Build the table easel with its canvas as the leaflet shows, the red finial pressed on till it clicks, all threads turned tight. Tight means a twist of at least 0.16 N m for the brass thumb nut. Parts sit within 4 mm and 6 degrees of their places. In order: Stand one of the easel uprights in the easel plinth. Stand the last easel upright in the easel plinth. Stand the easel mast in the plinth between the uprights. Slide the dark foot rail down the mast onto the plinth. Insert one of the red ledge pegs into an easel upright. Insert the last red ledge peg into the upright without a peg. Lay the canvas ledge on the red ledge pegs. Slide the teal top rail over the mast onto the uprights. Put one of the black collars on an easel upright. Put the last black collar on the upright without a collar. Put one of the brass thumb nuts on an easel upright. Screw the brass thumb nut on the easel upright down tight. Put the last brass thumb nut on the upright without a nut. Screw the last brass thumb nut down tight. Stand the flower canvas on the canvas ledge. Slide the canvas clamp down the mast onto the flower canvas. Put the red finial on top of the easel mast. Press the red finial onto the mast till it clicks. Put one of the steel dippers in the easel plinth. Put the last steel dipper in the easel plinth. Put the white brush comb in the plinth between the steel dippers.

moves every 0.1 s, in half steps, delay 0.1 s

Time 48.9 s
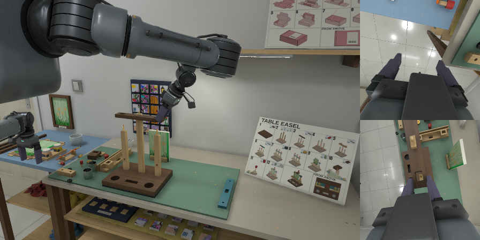C516 R481571501450585517534501594035e529503417 L318633527500600500594500466094e334570438

R501554499
R501538499
R501526501
R500520500
R500516500
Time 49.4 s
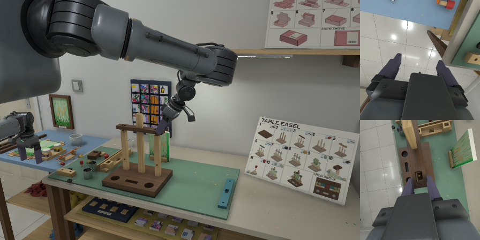C516 R481584501450585518534501594035e527509418 L318633527500600500594500466094e334570438

R500514500
R500520500
R500530500
R500542500
R500556500
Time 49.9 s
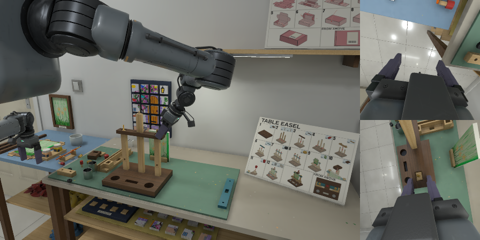C516 R481590501450585518534501594035e526511418 L318633527500600500594500466094e334570438

R500576500
R500590500
R499598499
R500598500
R501592499
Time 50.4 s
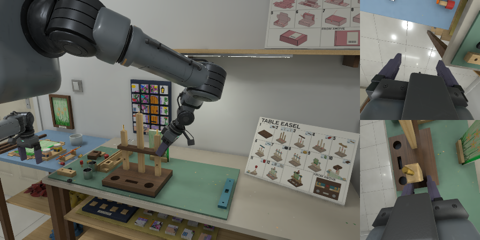C516 R481612501450585517534501594035e520520422 L318633527500600500594500466094e334570438

R500584500
R500566500
R500548500
R503532500
R501522499
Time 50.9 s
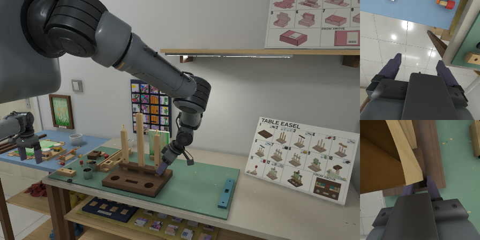C516 R481633501450585518534501594035e511530428 L318633527500600500594500466094e334570438

R500510500
hold
hold
R501502499500500500514
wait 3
R500500500
hold
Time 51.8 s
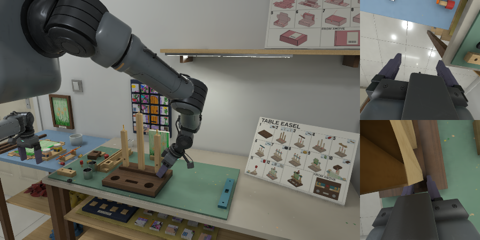C516 R481635501450585518534500594035e510531429 L318633527500600500594500466094e334570438

hold
hold
hold
hold
R513480496 L500476500
R524460490 L500452500
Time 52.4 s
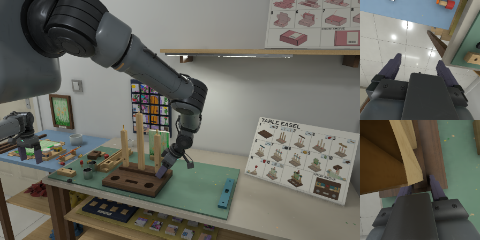C516 R481635501450585518534501594049e510531429 L318633527500600500594500466094e334570438

R531450489 L503444500
R527454490 L501450499
R514472497 L500468500
hold
hold
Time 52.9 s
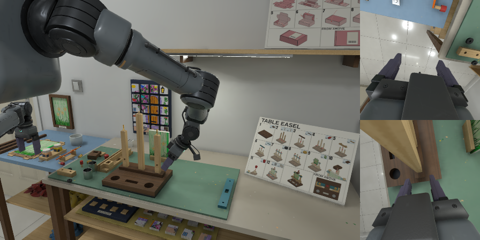C516 R487624499450585518534500594049e517525423 L318621527500600500594500466094e335570438

hold
R501500499 L500500500
hold
B499499496
B495498485
B489498470
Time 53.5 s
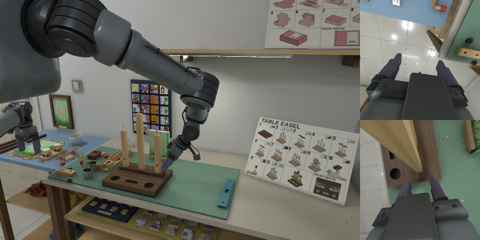C516 R488624498450585518535500594049e517525423 L319620527500600500594500465094e335570438

B483497456
B478496444
B475495436
B473495431
B474495432
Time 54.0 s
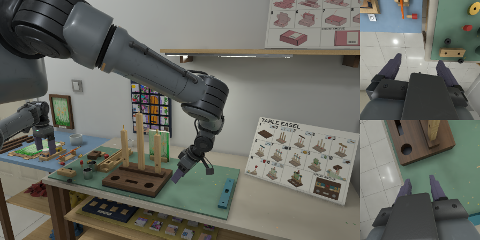C516 R502624469454585526551500586049e518525390 L341621528500600500586500449094e341570438

B476496436
B478496444
B482497455
B488498469
B495499484
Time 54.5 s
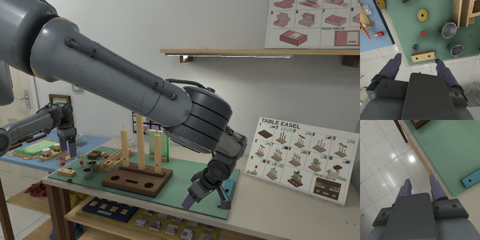C516 R513625429462585536569501572049e509525348 L369621523500600500572500431094e349570435

hold
hold
hold
hold
hold
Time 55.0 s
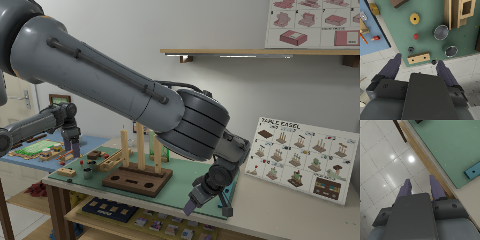C516 R513625425463585537571500570049e508525344 L372621523500600500570500429094e350570435

hold
L500500500500492500500
L500500500500454500500
L500500500500414500500
L500500500500396500500
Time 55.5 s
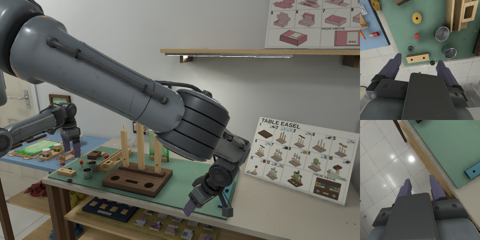C516 R513625424463585537571501570049e508525344 L373621522500600500580500440094e349570435

L500500500500392500500
L497500500500394500500
L499500499500394500500
L500500500500392500500
L500500500500402500460
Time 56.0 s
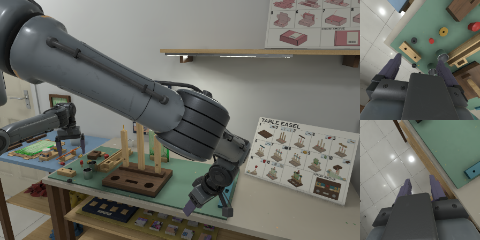C516 R513625424463585537571500570049e508525343 L372621522500600500593500538094e346570437

L500502503506448503460
L500504506511496506460
L501506507516518507500
L504506510518526507460
L504506510518528507465
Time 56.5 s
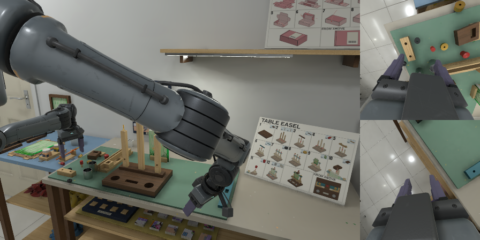C516 R513625424463585537571501570049e508525343 L373621523497600508572497569073e342570437

L503506508521528507500
L503506508521528507500
L504506510520528509500
L506506511520528509500
L503506511520526509500
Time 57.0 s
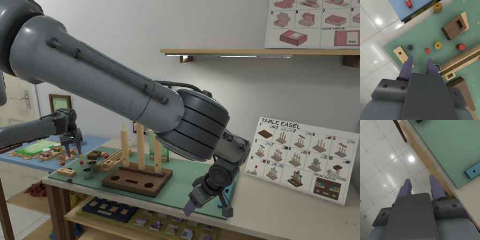C516 R513625424463585537571501570049e508525343 L374623526494596528588492546038e337570432

L503506508521526507500
L503504508521528507500
L506504509518528507500
L507504510520528509500
L506506509520526509500
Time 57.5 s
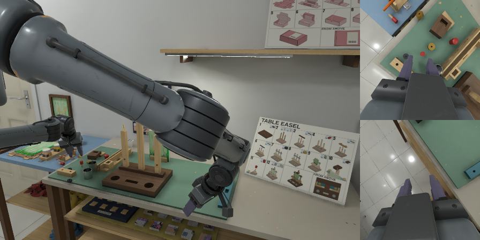C516 R513625424463585537571501570049e508525343 L375625529497588547598493520038e330569427

L504506507518526507500
L504504507517524506500
L504502507514520506500
L504502504510514504500
L503502503507508501500
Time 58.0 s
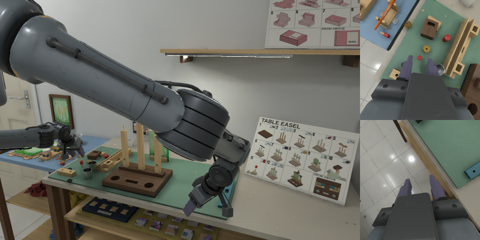C516 R513625424463585537571501570049e508525343 L376626531504579561600498496038e322567426

L501500501504504501500
L499500501501502501500
L499500501503502500500
L500500500
hold
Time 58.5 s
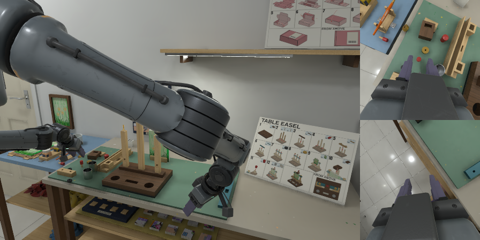C516 R513624425463585537571500570049e508525343 L376626532506576564600500491038e320566426

hold
hold
hold
L501524510
L503548520
L504552521
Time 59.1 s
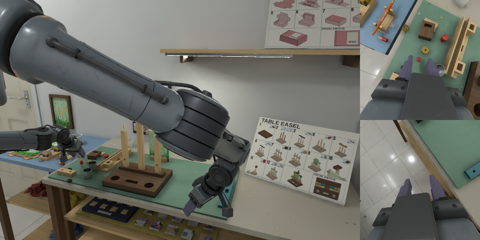C516 R513625424463585537571501570049e508525343 L377628532506576564600500491038e321567427

L503544517
L500528508
hold
hold
L499500499499500501462
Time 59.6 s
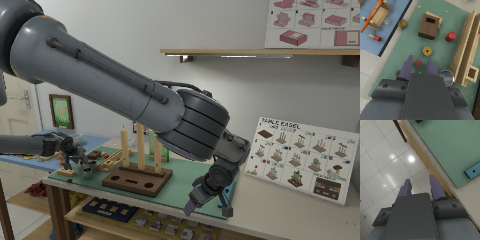C516 R513625424463585537571500570049e508525343 L377638536506576564600500491038e326568430

L500500500
hold
hold
hold
hold
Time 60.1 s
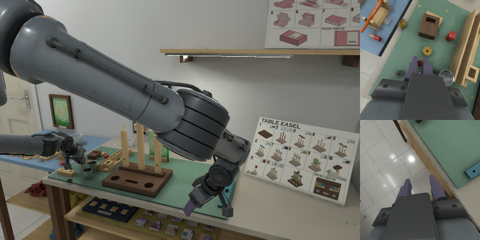C516 R513625424463585537571500570049e508525343 L377638536505577564600501491015e326568430

hold
hold
L500476500
L500452500
L503448497501502501500
L510456493503504503500
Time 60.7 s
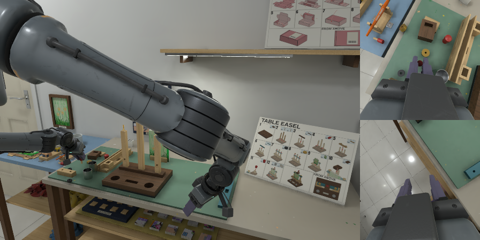C516 R513625424463585537571501570049e508525343 L377631536506577564600501491015e324567430

L523472489507512510500e480494511
L530486485511520517500e477492520
L533490479514522520500e482492521
L538490476514524520500
L543490475515526521500
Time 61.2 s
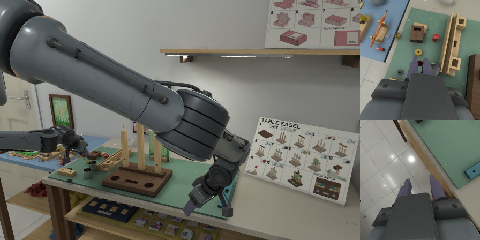C516 R513625424463585537571501570049e508525343 L385625531506571570596515476015e319566433

L543490478515526521500
L541490476515524521500
L544490476515524521500
L543490475514526523500
L543490475515526521500
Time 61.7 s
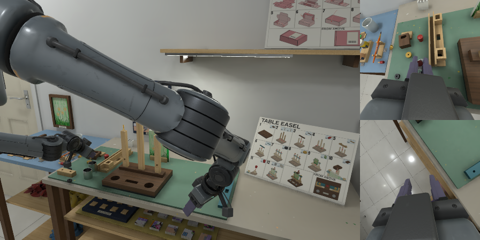C516 R513625424463585537571500570049e508525344 L396622525511562578582539458015e320565437

L543490475515524521500
L543490475515524521500
L544490476515526521500
L543490475515526521500
L543490475513526521500
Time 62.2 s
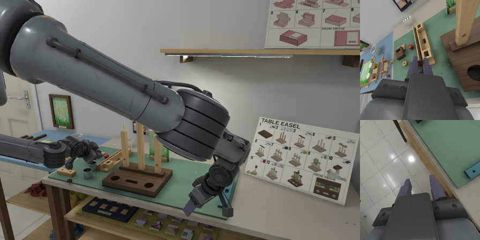C516 R513625424463585537571500570049e508525343 L408619517519553583560561448015e324566440

L544490473513524521500
L545490475515524521500
L544490473515526521500
L544490473515526521500
L543490475515526521500
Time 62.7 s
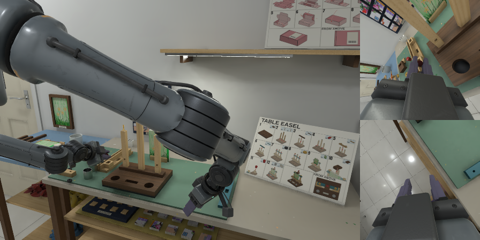C516 R513625424463585537571500570049e508525343 L421616510529546584532578446015e328567442

L544492473514526520500
L544490473514526520500e514500517
L543490472515524521500e515500516
L541492473515524521500
L541496476514526523500
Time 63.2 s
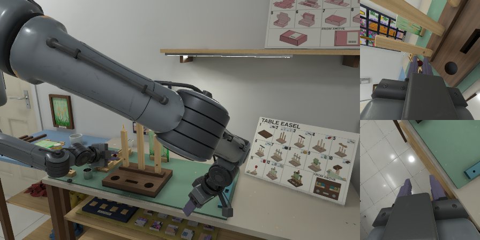C516 R513625424463585537571500570049e508525343 L433613502540540582502589455015e332567445

L537498480513526521500
L533500485513522518500
L531502486513520516500
L541504482511520517500
L550508482513522518500
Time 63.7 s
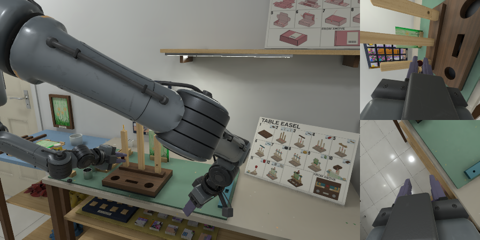C516 R513625424463585537571500570049e508525343 L443613497551539577476592469015e335567449

L554514483514524520500
L550518485514526523500
L548518486514526523500
L547518487515526521500
L547518487514526520500
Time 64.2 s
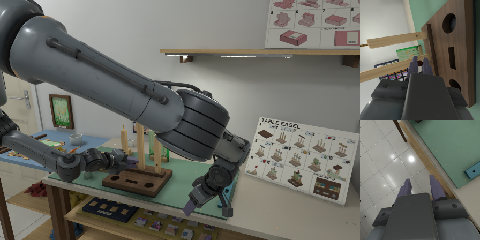C516 R513625424463585537571500570049e508525343 L457617493560540569453588490015e343566452

L547520487513526521500
L547520490514526523500
L545520489515524521500
L540516489513522518500
L531514492510520516500
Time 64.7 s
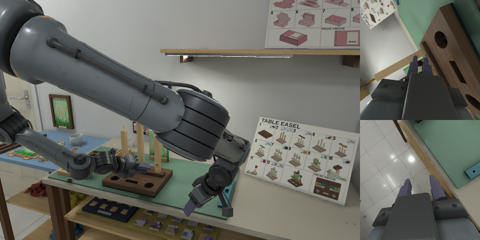C516 R513625424463585537571500570049e508525343 L470623489567543560437576516015e352565456

L523508503506512511500
L516504510503506506500
L510502510
L504502510
hold
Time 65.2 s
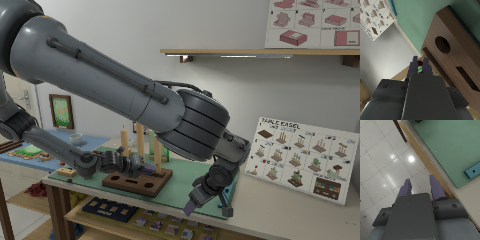C516 R513625424463585537571500570049e508525343 L475625491569545556434571524015e356563459

hold
hold
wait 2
L504498501499500501500
L506498503496500501500
L506498506
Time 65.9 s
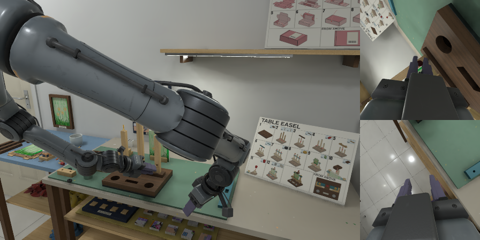C516 R513625424463585537571501570049e508525343 L475624491569546556433571524015e357563459

L503500508
L504502510503500508500
L504502510506500517500
L504500510507500518500
L501500510507500518500
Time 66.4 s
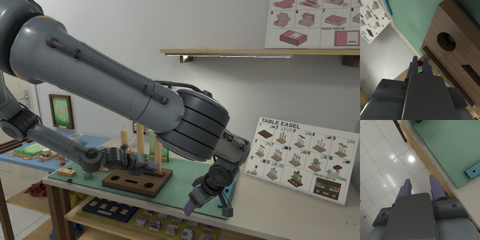C516 R513625424463585537571500570049e508525343 L476624493565551557428565525015e359562460

hold
L500500506
hold
hold
hold
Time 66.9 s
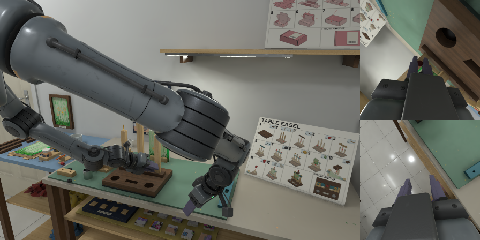C516 R513625424463585537571500570049e508525343 L476624495561553558424559526015e361561461

L500500500
hold
L503500508496500493500
L506500514492500486500
L506500517492500483500
L506500514492500483500
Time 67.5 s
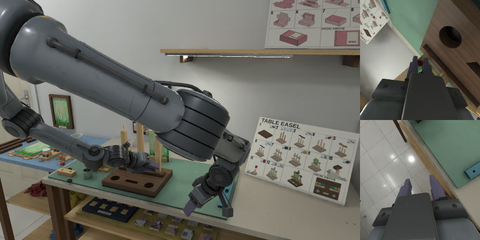C516 R513625424463585537571500570049e508525343 L477624497565551556428565524015e360561462

L504500510494500489500
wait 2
L500500503
hold
L500500500
L499500496500500500514
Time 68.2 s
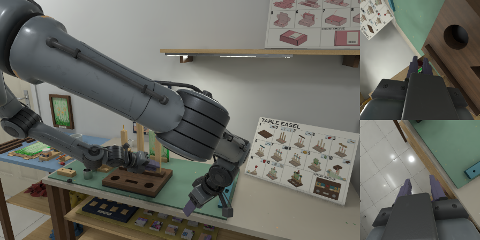C516 R513625424463585537571501570049e508525343 L478624498569548554433571522015e359562462

hold
hold
hold
hold
hold
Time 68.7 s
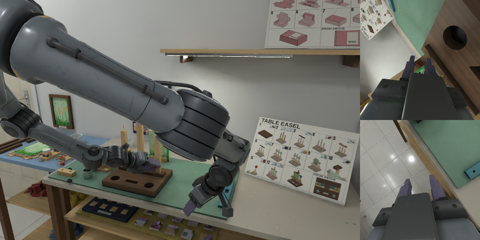C516 R513625424463585537571500570049e508525343 L478624497569548554433571521029e359562462

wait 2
L480488486
L459476473500498500509
L446476477497496503500
L443478488494494503500
L431476504490486504500
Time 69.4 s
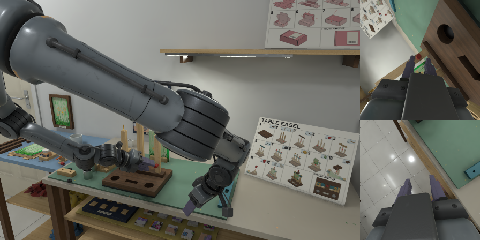C516 R513625424463585537571501570049e508525343 L470620493567550555432570520029e350562463

L414476512484478507500
L401476517480476508500e428484515
L397476521480476508500
L394480526480476508500
L397488529482478507500
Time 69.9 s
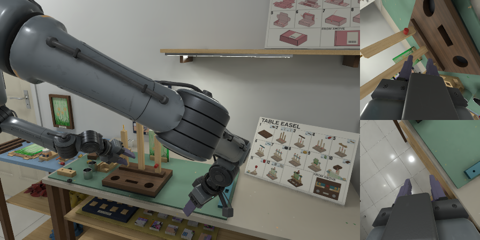C516 R513624424463585537571500570049e508525343 L446613496553562558426567496038e331559466

L404496534484480507500
L415504536484480507500
L422510538483478508500
L423516539479474510500e463502466
L419524546479474510500e475516446
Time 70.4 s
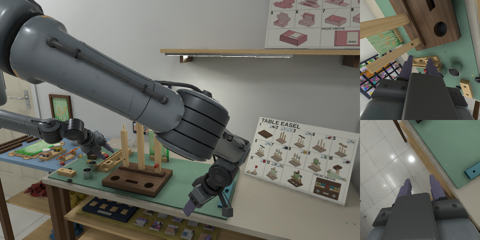C516 R513625424463585537571501570049e508525344 L420613506537575555425559470038e313552466

L413530552479474510500e486522438
L411532558479474510500e503528441
L409530559479476510500
L411530558480476508500
L411530558480474508500
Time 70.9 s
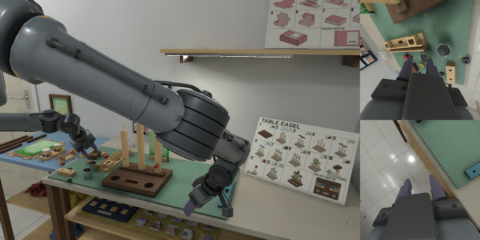C516 R513625424463585537571501570049e508525343 L396621521517588545431543442038e311559451

L411530558479474510500
L412530556479476510500
L412530556482476510500
L412530556482476510500
L412528556480476508500
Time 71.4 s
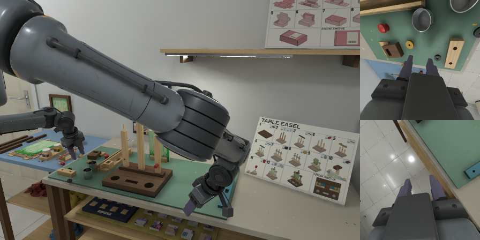C516 R513624424463585537571500570049e508525343 L371630536500596529445524420038e322563450

L415526556480476508500e531484560
L421524551482478510500
L432522542484480510500
L450514532490484507500
L469510520493490504500
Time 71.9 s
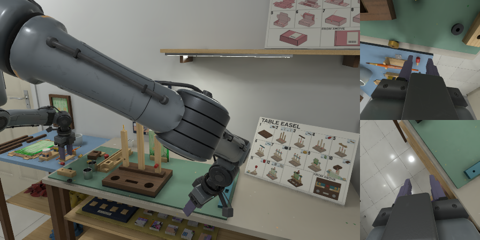C516 R513625424463585537571500570049e508525343 L349637551488599509463504407038e330558467

L482508510
L490504507499498501500
L494502503
hold
hold
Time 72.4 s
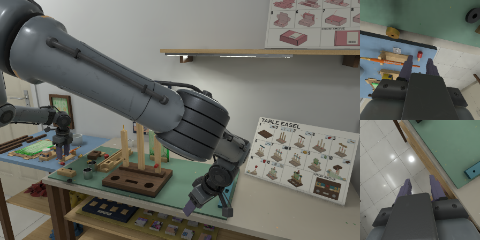C516 R513625424463585537571500570049e508525343 L344639554485599505468500405038e330555473

hold
hold
L499524499
L497548500499502499500
L497554500
L497546503
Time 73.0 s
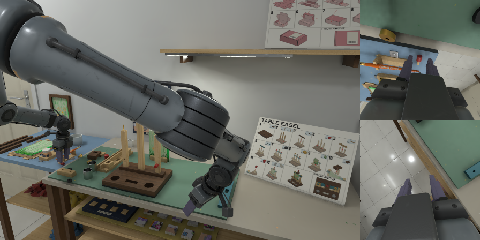C516 R513625424463585537571501570049e508525343 L344646554486599504467499406038e331553475

L499528501
hold
L500500500
L499500499500500500462
hold
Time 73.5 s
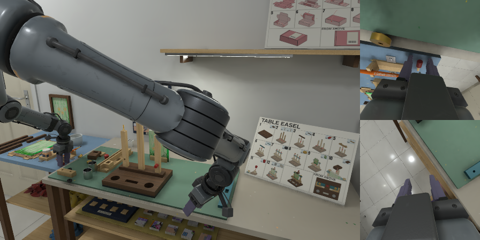C516 R513625424463585537571500570049e508525343 L343651554486599505467500406038e334552478

hold
hold
hold
hold
hold
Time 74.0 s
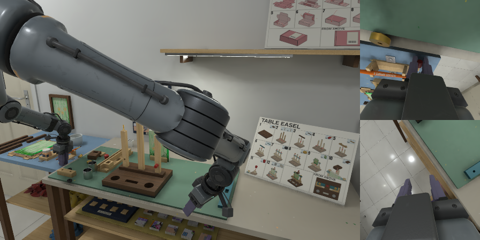C516 R513625424463585537571500570049e508525343 L343651554486599505467500406015e334552478

hold
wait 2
L504476499
L508454497501500499500
L514460492501506496500
L526472486503514492500
